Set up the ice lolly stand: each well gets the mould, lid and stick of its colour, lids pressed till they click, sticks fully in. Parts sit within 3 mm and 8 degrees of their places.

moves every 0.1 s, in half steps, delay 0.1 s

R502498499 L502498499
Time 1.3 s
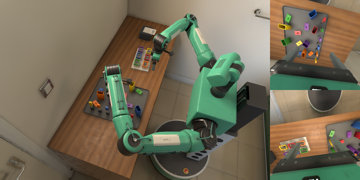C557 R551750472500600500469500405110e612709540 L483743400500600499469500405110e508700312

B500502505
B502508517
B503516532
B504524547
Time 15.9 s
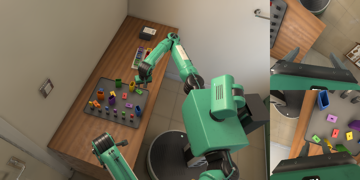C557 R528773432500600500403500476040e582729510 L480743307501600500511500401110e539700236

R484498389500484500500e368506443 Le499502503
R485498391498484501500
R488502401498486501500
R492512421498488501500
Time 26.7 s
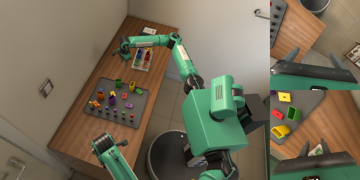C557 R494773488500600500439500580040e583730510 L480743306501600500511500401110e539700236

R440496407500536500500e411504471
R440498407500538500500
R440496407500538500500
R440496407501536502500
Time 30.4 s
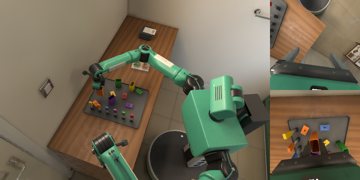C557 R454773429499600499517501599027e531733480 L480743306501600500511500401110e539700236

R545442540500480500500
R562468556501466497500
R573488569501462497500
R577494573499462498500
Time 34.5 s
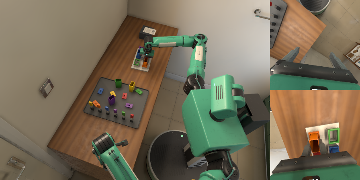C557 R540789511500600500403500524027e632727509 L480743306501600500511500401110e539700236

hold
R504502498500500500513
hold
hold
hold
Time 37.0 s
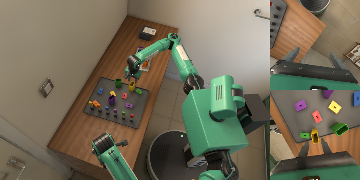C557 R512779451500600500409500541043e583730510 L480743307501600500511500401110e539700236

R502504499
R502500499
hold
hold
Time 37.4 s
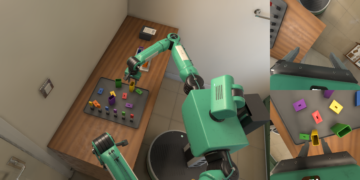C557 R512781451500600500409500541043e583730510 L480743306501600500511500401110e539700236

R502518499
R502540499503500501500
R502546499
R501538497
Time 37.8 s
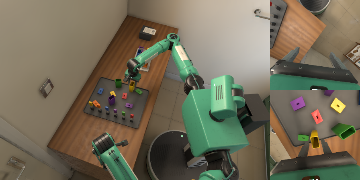C557 R512787451500600501409500541043e583730510 L480743306501600500511500401110e539700236

R502522499
R502506499
hold
R504498498498500501460
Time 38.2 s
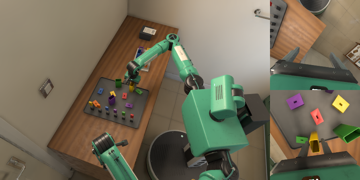C557 R511791451500600501409500541043e583731510 L480743307501600500511500401110e539700236

R502498499500500500460
R502496499500500500462
hold
hold
hold
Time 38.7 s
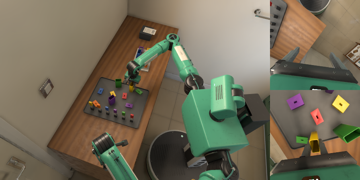C557 R511791451500600500409500541027e583731510 L480743306501600500511500401110e539700236

R502474499
R502446499
R502420499
R502402499
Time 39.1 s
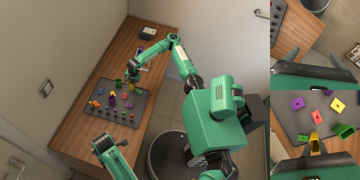C557 R511784451500600500409500541027e583730510 L480743307501600500511500401110e539700236

R507400510
R513408525
R522434552502496499500
R530462577
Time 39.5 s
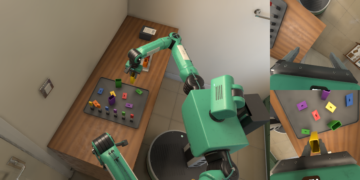C557 R513764455499600500409499541027e585729510 L479743306501600500511500401110e539700236

R539482595500496500500e583498514
R542490602500494500500e585506509 Le496504504
R541492603500494500500
R538490602500494500500
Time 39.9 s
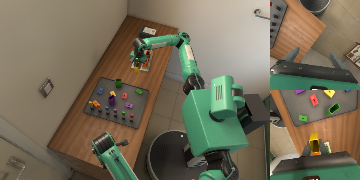C557 R521761476500600500407500537027e601728512 L480743307501600500511500401110e539700236

R540492601502496499500
R540490601503496501500e559504497
R542492600503494501500e552504496
R542492602500494500500e550490493 Le497498504
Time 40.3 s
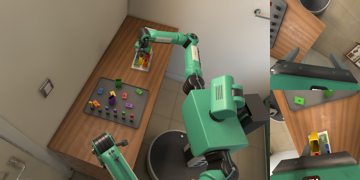C557 R529760498499600500406499533027e617729512 L480743306501600500511500401110e539700236

R540492601500496500500e545468491
R540492601502496499500e538466492
R540490601502494499500e529466492
R540490601
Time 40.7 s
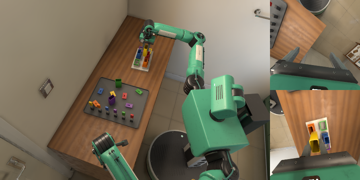C557 R538758520500600500405500530027e627725510 L480743306501600500511500401110e539700236

R540492601501496502500
R539494599501494502500
R534506586502494499500
R527524567
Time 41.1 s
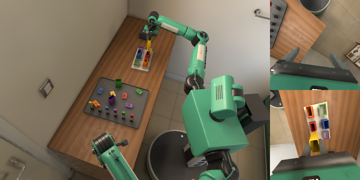C557 R547757542500600499403500526027e631721509 L480743307501600500511500401110e539700236

R518552540e504510500
R510568520
R505564506
R504548500
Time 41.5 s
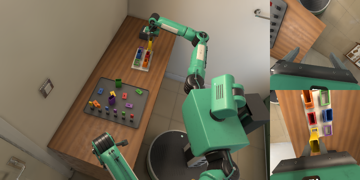C557 R550769550500600500403500525027e632722509 L480743307501600500511500401110e539699235

R500524496
R501508497
R501500497
hold
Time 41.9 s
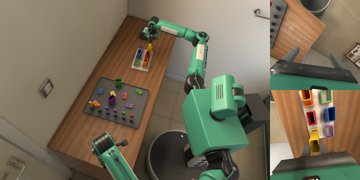C557 R550774550500600500403500525027e633722508 L480743306501600500511500401110e539700235

hold
R502510499500498500500
R502524499
R502528499
R502524499499500503500e498510501
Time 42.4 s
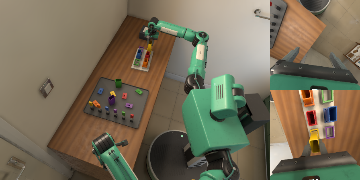C557 R550777550500600500403500524027e633722509 L480743306501600500511500401110e539700235

R501528497
R504534498
R502534499
R502526499
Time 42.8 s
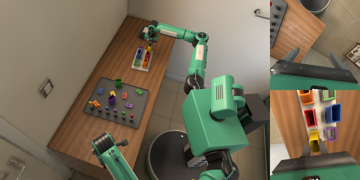C557 R550784550499600500403499524027e633723509 L480743307501600500511500401110e539700236

R501516497
R503508496
hold
hold
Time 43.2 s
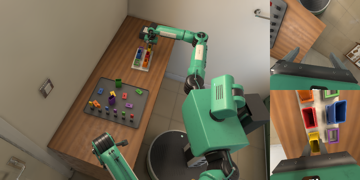C557 R550789550499600500403500524027e632723509 L480743307501600500511500401110e539700236

R502500499500500500513
hold
hold
hold
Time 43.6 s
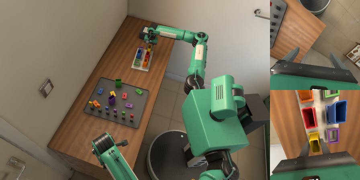C557 R550789550500600500403499524040e632723509 L480743306501600500511500401110e539700236

R503492496
R503472496
R501450497e500502500
R495434485e498504501
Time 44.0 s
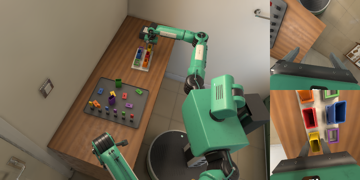C557 R550787550499600500403499524040e633723509 L480743307501600500511500401110e539700236

R485430470500502500500
R471448443500508500500
R458474421499512498500
R451490408499512498500
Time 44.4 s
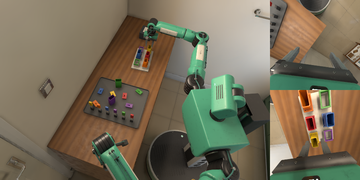C557 R546775543499600500404499527040e632722509 L480743306501600500511500401110e539700236

R450496404500512500500e466506508
R449498403500512500500e460510509
R450496404498512501500e455508509
R449498403498512501500e451508509
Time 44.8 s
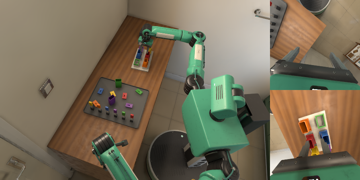C557 R535774524500600501407500536040e626723510 L480743306501600500511500401110e539700236

R448498401500512500500
R448498401500512500500
R449498403498512501500
R449498403498512501500
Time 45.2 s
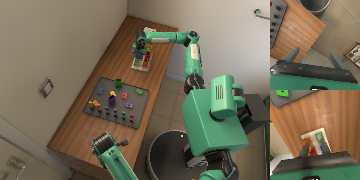C557 R523774503500600500410500544040e615724512 L480743306501600500511500401110e539700236

R450498402500512500500
R449496403500512500500
R449496403500512500500
R450498404500512500500
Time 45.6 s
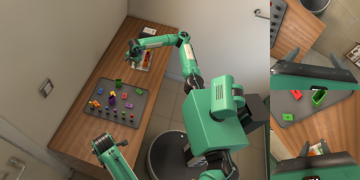C557 R511773483500600500415500552040e598727512 L480743307501600500511500401110e539700236

R450498404501514502500
R449498403501512502500
R449498403498512501500
R449498403498512501500e402508466
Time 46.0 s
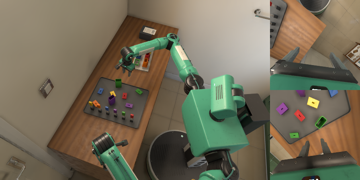C557 R499774463500600501420500560040e579730509 L480743307501600500511500401110e539700236

R449496403500512500500e400508457
R449496403501512502500e401508451
R450500404501512502500
R450498406501512502500
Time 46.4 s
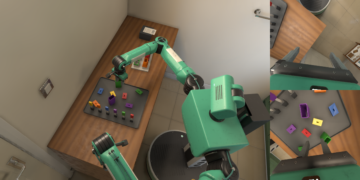C557 R487774442500600500426500567040e558732500 L479743306501600500511500401110e539700236

R453498412500512500500
R463508427498510501500
R473518446498506501500
R486528469
